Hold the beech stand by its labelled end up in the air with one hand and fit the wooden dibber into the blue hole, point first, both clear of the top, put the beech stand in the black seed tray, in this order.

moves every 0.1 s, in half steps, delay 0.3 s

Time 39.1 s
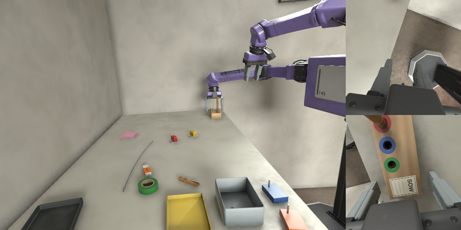C515 R565587581498599483401500511094e650527589 L592528493496594534599500513041e638475402

R501500498500500500460
R500500500500500500460
R500500500500500500460
R500500500500500500490
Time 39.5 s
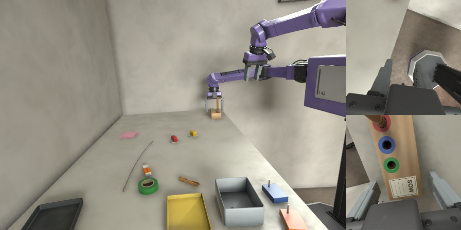C515 R565588581498599483401500511067e650527589 L592528493496594534599500513041e638475402

R500500500500500500490
R500500500500500500490
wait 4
R502480497
R503458492
R508424476499496502500
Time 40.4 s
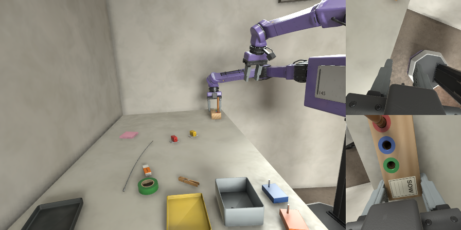C515 R565588581498599483401500511060e650527589 L592528493496594534599500513041e638475402

R514402459497492501500
R521400433497490501500
R530414410498488499500
R536440390500486500500
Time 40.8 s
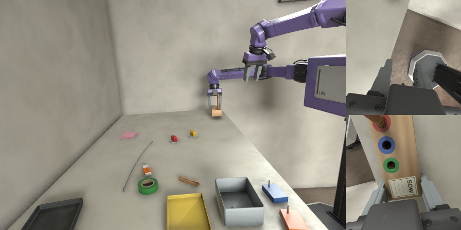C515 R566578578498599483400500510060e651526590 L592528493496594534599500513041e638475402

R539462378498486499500
R541476370498486499500
R542484368498486499500
R543488367498486499500
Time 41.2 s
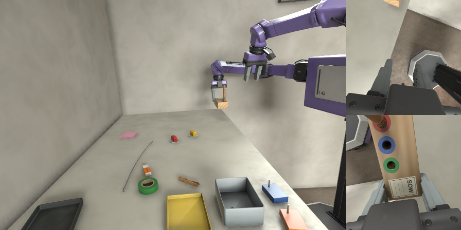C515 R572566561499599483400499502060e653524590 L592528493496594534599500513041e638475402

R545490368498486499500e474500493
R542490373498486499500e466500490
R539490381497488501500e462500486
R532492404497490501500e466498486
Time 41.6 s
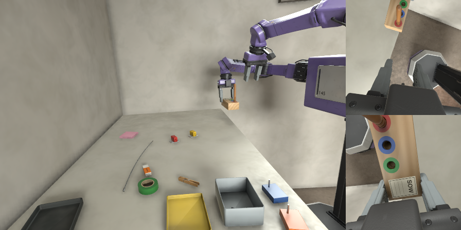C515 R579564539501599483400500494060e650524589 L592528493496594534599500513041e638475402

R525494430
R513496461498496499500
hold
R501498494498498499500
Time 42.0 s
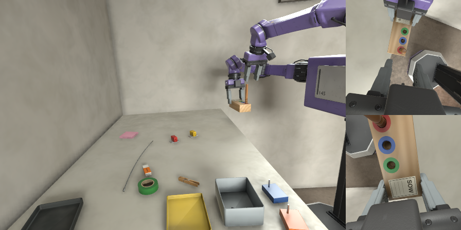C515 R585563522501599483401499488060e644523587 L592528493496594534599500513041e638475402

R501498498
hold
hold
L502516501503502502500
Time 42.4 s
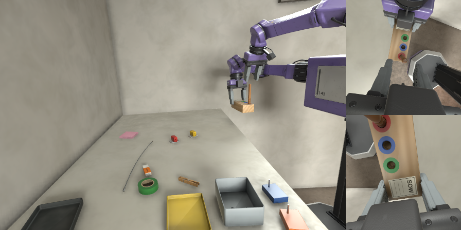C515 R585563519502598483401500487060e643523587 L592528493496594534599500513041e638475402

L501536506506502501497
L501556513508502503500e481518488
L501566517
L501558517
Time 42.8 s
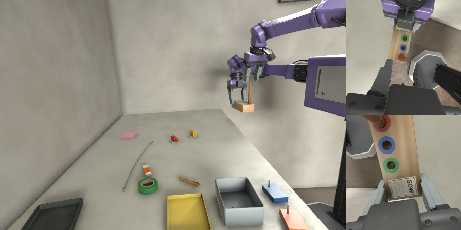C515 R585563519502598483401500487060e643523587 L592530493495593535599500513041e637476402

L500542514502500501500
L499524509
L500512504
hold
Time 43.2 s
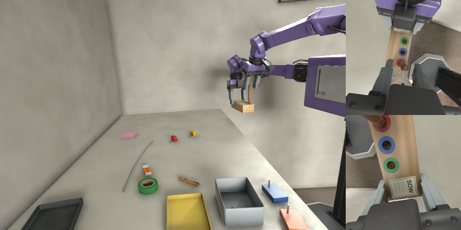C515 R585563519502598483401500487060e643523587 L592540496495593538599501512038e634479402

hold
hold
L502500501500500500462
hold
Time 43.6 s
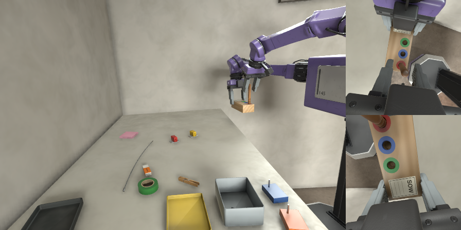C515 R585563519502598483401500487060e643523587 L591542497495592538599501512038e634479403

hold
hold
hold
hold
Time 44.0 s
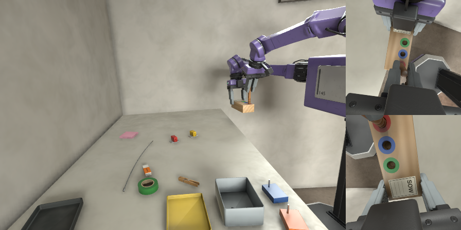C515 R585563519502598483401500487060e643523587 L591542497495592538599501512015e634479403

L500500500500500500511
hold
hold
hold
R501498498497500501500
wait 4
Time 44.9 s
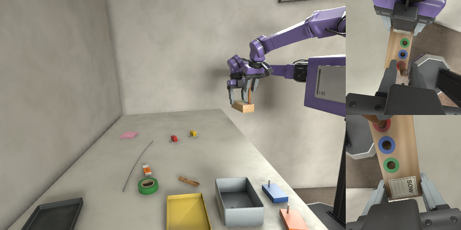C515 R585563519502598482401499487060e644523587 L591542497495592538599501512026e634479403

L501500503496500500500
L501500506492500497500
L500500507489500498500
L500500507489500498500
L500500507491500499500
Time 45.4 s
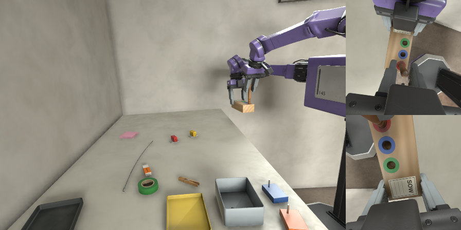C515 R585563519502598482401499487060e644523587 L592542497495593536599500512026e634479404

L500498504493500500500
hold
hold
hold
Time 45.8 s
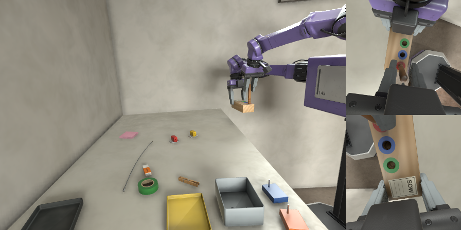C515 R585563519502598482401499487060e644523587 L591542499496595531599500512026e634480409

L503500499500500500474
hold
hold
L500500500
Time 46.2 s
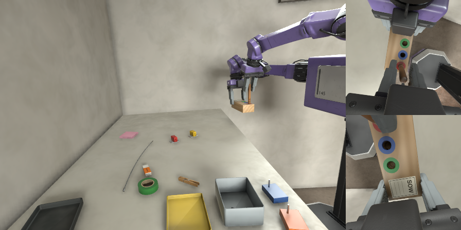C515 R585563519502598482401499487060e644523587 L591542499496595530599501512020e634480409

R500498500
hold
hold
L502500497503500499500
L503500495507500500500
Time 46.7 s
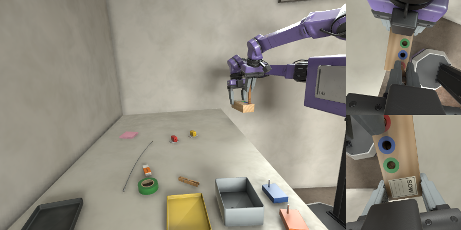C515 R585563519502598482401499487060e644523587 L591542499496595530599501512011e634480409

L501498494509500501500
L501496494507500500500
L502482497
L501466498
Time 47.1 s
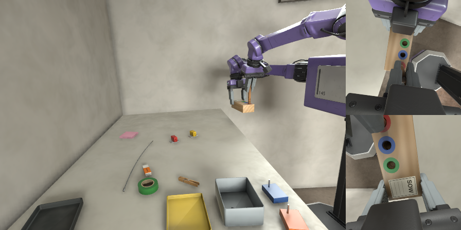C515 R585563519502598482401499487060e644523587 L591542498495594533599501512011e634479407

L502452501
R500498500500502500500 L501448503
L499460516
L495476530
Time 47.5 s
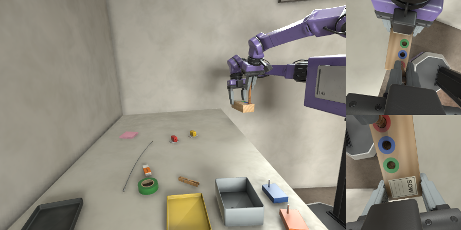C515 R585563519502598482401499487060e644523587 L591538498495594535599500512011e635478406

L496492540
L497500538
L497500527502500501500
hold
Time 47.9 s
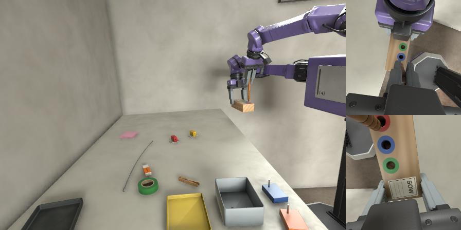C515 R585563519502598482401499487060e644523587 L591532502496594534599500512011e636478411

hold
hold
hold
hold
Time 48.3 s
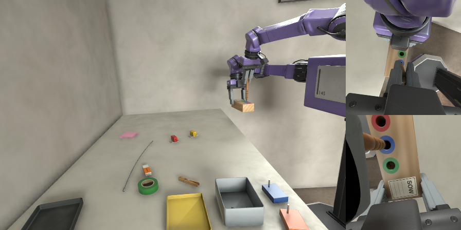C515 R585563519502598482401499487060e644523587 L591532505495594535599500512011e636480414

L500508500
L498518499
L499526497
L499528497
L499526497
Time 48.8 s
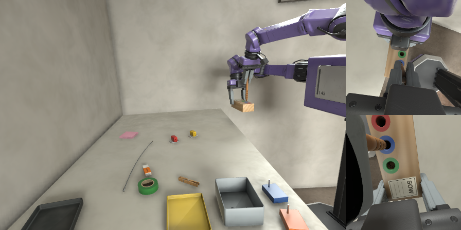C515 R585563519502598482401499487060e644523587 L590534505495594535599500512011e635480414

L500526500
L500524500e490510496
L500522500
hold
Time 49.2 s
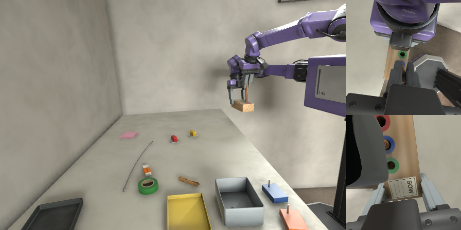C515 R585563519502598482401499487060e644523587 L590538505495594535599500512011e634481413

L501506498
hold
hold
hold
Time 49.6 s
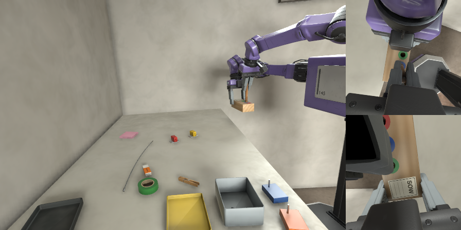C515 R585563519502598482401499487060e644523587 L590541505496594535599500512011e633482413

L500500500500500500529
hold
hold
hold
L502498497
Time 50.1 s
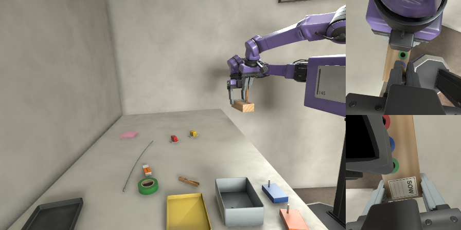C515 R585563519502598482401499487060e644523587 L590541505495594535599500512037e633482413

L502486485
L505470470
L507452443
L511440422
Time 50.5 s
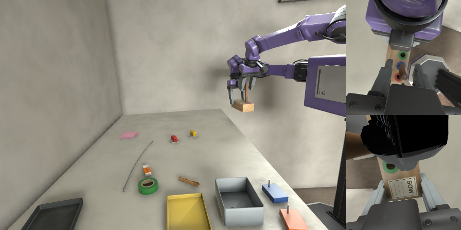C515 R585563519502598482401499487060e644523587 L590541505495594535599500512040e633481412

L513440404
L515448401
L514462414
L510474435
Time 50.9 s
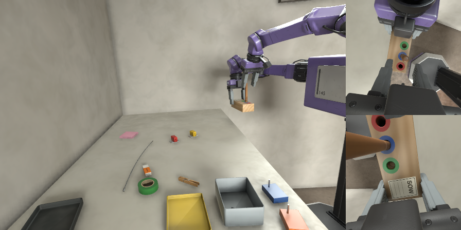C515 R585563519502598482401499487060e644523587 L591533495495593535599501512040e637476401

L506486464e506498468
hold
L500498496
hold
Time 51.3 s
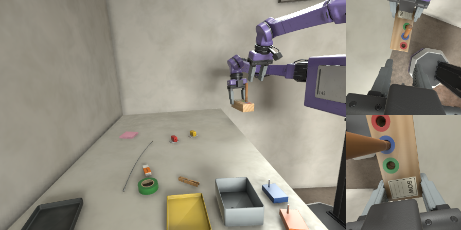C515 R585563519502598482401499487060e644523587 L593527481495593535599501512040e640473390

hold
hold
B502500502
B508500509
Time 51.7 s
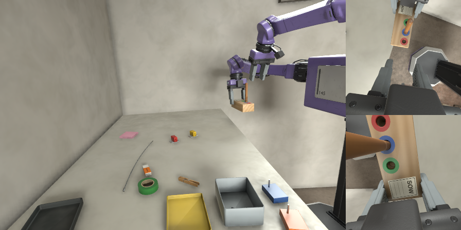C515 R585563519502598482401499487060e644523587 L593526480495594535599500512040e640473390

B517500519
B527501529
B536501538
R496500495 L494502494 B543502545
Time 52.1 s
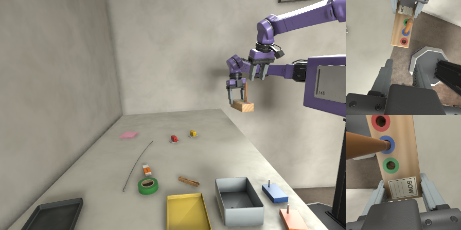C515 R581562516502598482401499485060e637523585 L590526478494594535599501515040e638473388

R498500496 B550502552
B556503559
R498498496 B562504565
B566504569
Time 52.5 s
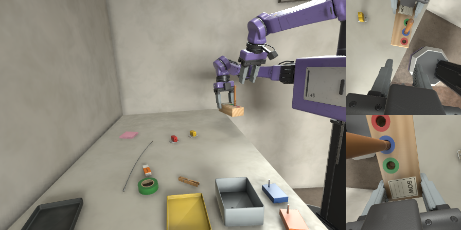C515 R557563497504598482404499472060e604523572 L571526459490594534596501528040e631473377

R499498494 B569504570
R502498497500498500500 B570505573
B570505575
B569505572
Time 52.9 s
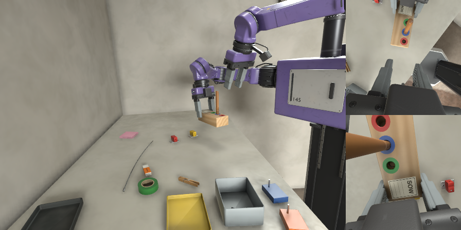C515 R525563460508598484412500453060e556523544 L547526427483594531589500546040e622473358

B567505569
B563504566
B559504560
B553503555
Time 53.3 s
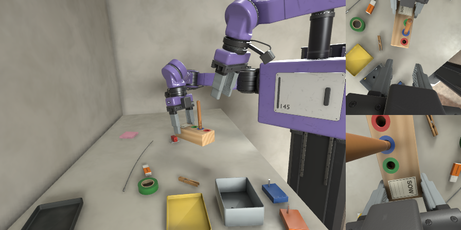C515 R501563415512598486425500434060e512523503 L529526387477594527576500565040e618473337

B546503548
B539502539
R502496504 B531502530
R501496506 B521501521
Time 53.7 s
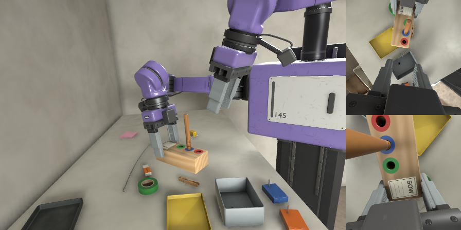C515 R489563377514598489437500422060e485523466 L521527354473594522564500577040e618473320

L503498507 B512501512
R502496508498502499500
hold
hold
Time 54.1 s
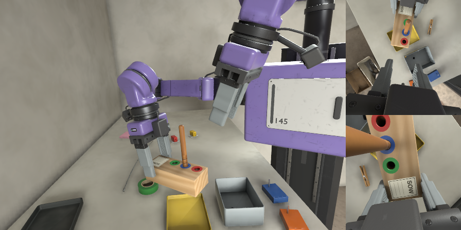C515 R485563360514598490443500418060e476523449 L520527340471594521558500581040e618473313

L500500500
hold
hold
hold
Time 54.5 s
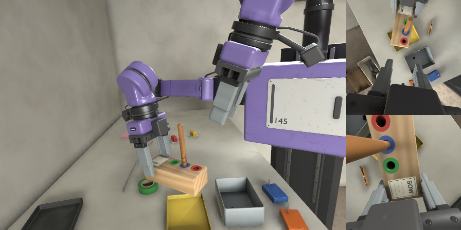C515 R486563361515598489442500419060e476523450 L520526341471594520558500581040e618473313

hold
R482498503500506500500 B500500500
R460498503500512500500
R426498505500522500500
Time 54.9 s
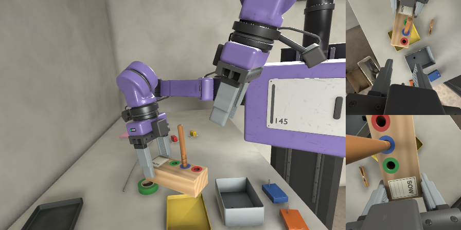C515 R486563361515598489442500418060e475523449 L520526340471594520558500581040e618473313

R401498507498528499500
R383498509498534499500
R373498510500538500500
R369498513500540500500
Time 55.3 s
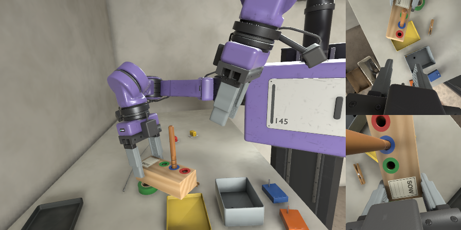C515 R475563361513598488434500425060e476523450 L520526340471594520558500581040e618473313

R368498512500540500500
R368502512499540502500
R368508512499540502500
R369514510499540502500e488508462
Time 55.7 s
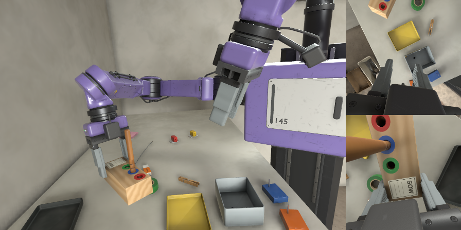C515 R453563363511598486419501442060e475523449 L520526340471594520558500581040e618473313

R370520511499540502500
R379528509500538500500
R390532509499534502500
R413528507499528502500
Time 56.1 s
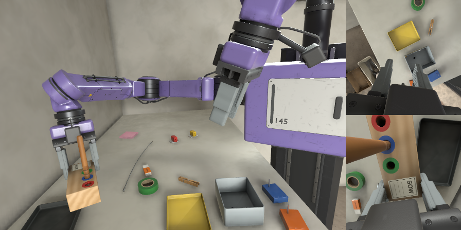C515 R430565365508598484407501463060e474523442 L520526340471594520558500581040e618473313

R437522506499520502500
R466512502499512502500
hold
R498500499
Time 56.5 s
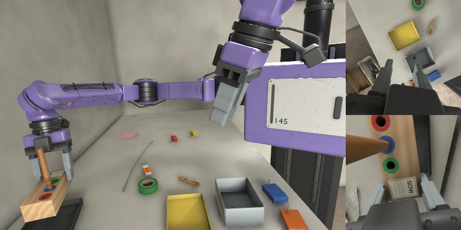C515 R414570367505598483402501480060e472524434 L520526340471594520558500581040e618473313

hold
hold
hold
hold
R501496498
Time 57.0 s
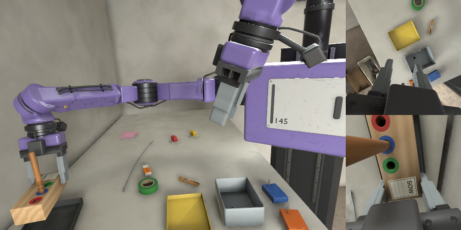C515 R412571367504598482402501482060e472524433 L520526340471594520558500581040e618473313

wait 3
R506510487499502502500
R510526476499504502500
R511550467500506500500
R511566467500506500500
R508566476
R505554489
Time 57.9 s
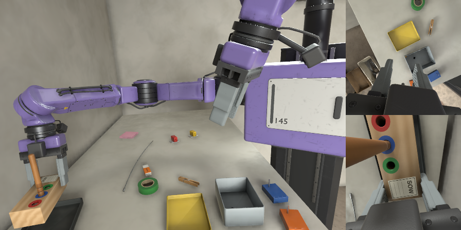C515 R413574364503598482401500483060e472525431 L520526340471594520558500581040e618473313

R502536497
R502522501
R502510501
R502504501
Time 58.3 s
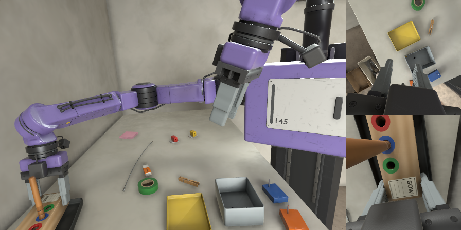C515 R414585360503598483401500486060e472528429 L520526340471594520558500581040e618473313

hold
hold
R500500500500500500521
hold
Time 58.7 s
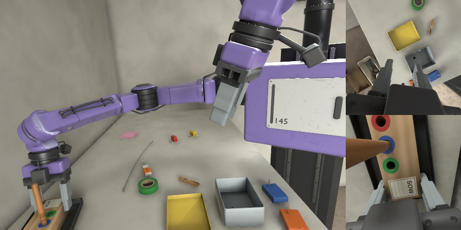C515 R414587361503598483401500485060e472528429 L520526340471594520558500581040e618473313

hold
hold
R500496500
R501484503
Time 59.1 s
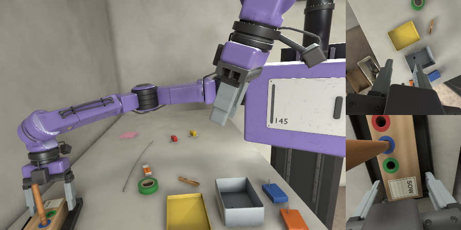C515 R414587360503598483401500485081e472528429 L520526340471594520558500581040e618473313

R500466507e503494511
R507442516e502490523
R515422526
R530412538
R546414548
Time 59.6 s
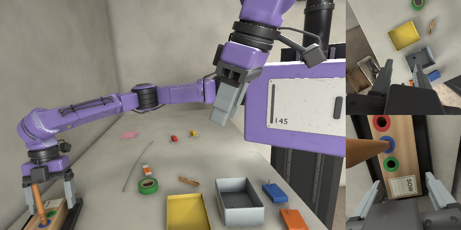C515 R414584361503598483401500486081e472527431 L520526340471594520558500581040e618473313

R553420552
R552430549
R541446540
R530462528
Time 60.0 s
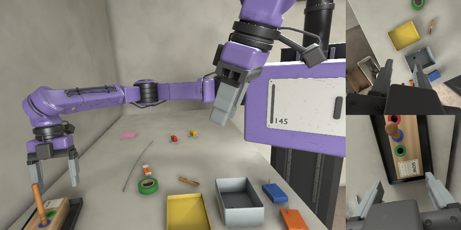C515 R419570368502598482401499486081e473524442 L520526340471594520558500581040e618473313

R517478515
hold
R503498502
hold
